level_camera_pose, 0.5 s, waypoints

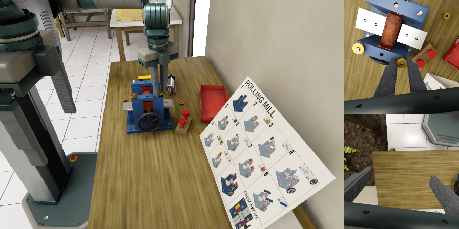R -220 285 316, 0 100 0, 2 0 100, 128. L -45 443 700, 0 100 0, 81 0 59, 22. Base. Camera 1424, 0 62 79, 100 0 0
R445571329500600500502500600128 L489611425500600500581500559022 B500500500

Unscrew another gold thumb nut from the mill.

L489610425500600500467500594016
